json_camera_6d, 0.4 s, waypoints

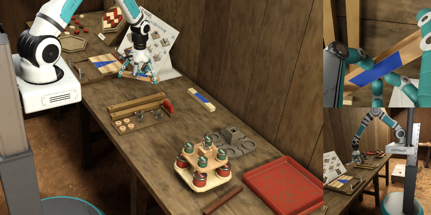R -106 -153 1843, -4 83 56, 30 -52 80, 25, tips 0 -21 132, 90 -29 145, 11 17 132, -11 17 132, -89 -29 145. Base. Camera 1827, 5 -83 -56
{"arm": {"position": [-0.106, -0.153, 1.843], "rotation": [-0.954, -0.202, 0.224, 0.298, -0.524, 0.798], "gripper": 0.025, "thumb": [0.000, -0.021, 0.132], "index": [0.090, -0.029, 0.145], "middle": [0.011, 0.017, 0.132], "ring": [-0.011, 0.017, 0.132], "little": [-0.089, -0.029, 0.145]}, "base": [0.000, 0.000, 0.000]}

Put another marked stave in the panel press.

{"arm": {"position": [-0.194, -0.206, 1.901], "rotation": [-0.823, -0.349, 0.448, 0.566, -0.442, 0.696], "gripper": 0.010, "thumb": [0.000, -0.014, 0.128], "index": [0.089, -0.029, 0.145], "middle": [0.010, 0.010, 0.128], "ring": [-0.010, 0.011, 0.128], "little": [-0.089, -0.029, 0.145]}, "base": [0.000, 0.000, 0.000]}
